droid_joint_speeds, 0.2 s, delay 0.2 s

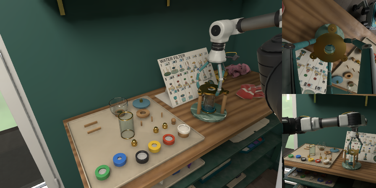R joints 73 129 -90 90 -78 76 90, 104 -728 153, 0 0 -100, 65 76 0, 113, tips 0 -58 199, 54 34 199, -57 35 200. Torso joints 389. Base. Camera 197 157 575, 28 -84 -47, -95 -29 -6

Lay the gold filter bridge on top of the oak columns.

[0.01, -0.02, -0.05, 0.00, 0.00, -0.05, 0.00, 0.44, 0.000, 0.000, 0.000, 0.000, 0.000, 0.000, 0.000, 0.000, 0.000, 0.000, 0.000, 0.000, 0.00]
